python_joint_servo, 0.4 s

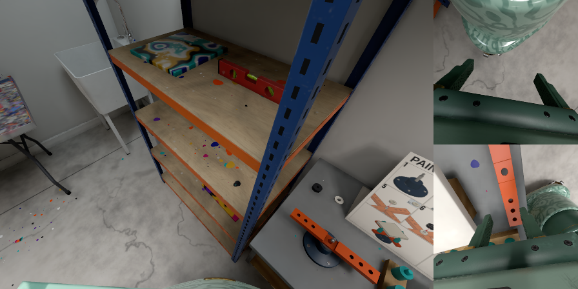R joints -52 2 55 119 75 -100 -61, -20 -489 880, 0 1 -100, -73 68 0, 50. L joints 14 17 -129 29 -130 -9 -28, 43 249 544, -9 -24 -97, -95 32 1, 110. Torso joints 456. Base. Camera 109 4 1491, 66 3 -75, 5 -100 0
right.servo_j([-0.913, 0.039, 0.954, 2.071, 1.303, -1.745, -1.062])
right.gripper.move(0.050)
left.servo_j([0.244, 0.290, -2.255, 0.512, -2.261, -0.151, -0.495])
left.gripper.move(0.110)
torso.move(0.456)
base.move(0.000, 0.000, 0.000)

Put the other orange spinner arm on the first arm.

right.servo_j([-0.867, -0.005, 1.013, 1.949, 1.247, -1.692, -1.235])
left.servo_j([0.244, 0.286, -2.267, 0.504, -2.259, -0.158, -0.482])
